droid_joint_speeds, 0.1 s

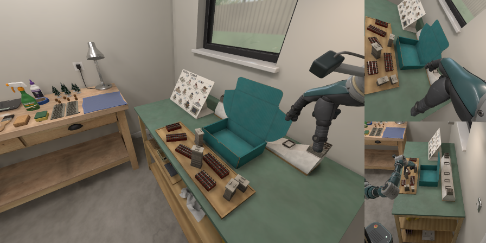R joints -5 125 28 117 106 -62 44, 463 -242 405, 0 0 -100, 100 0 0, 96, tips 15 -12 123, 24 105 124, 6 106 125, -10 40 66, -22 39 59. Torso joints 723. Base. Head 8 34. Camera 139 8 623, 82 12 -56, 14 -99 0

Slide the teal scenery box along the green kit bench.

[0.02, -0.01, 0.00, 0.01, 0.00, -0.01, 0.00, 0.00, 0.000, 0.000, 0.000, 0.000, 0.000, 0.000, 0.000, 0.000, 0.000, 0.000, 0.000, 0.000, 0.000, 0.000, 0.000, 0.000, 0.230, 0.065, -0.18, 0.00, 0.00]
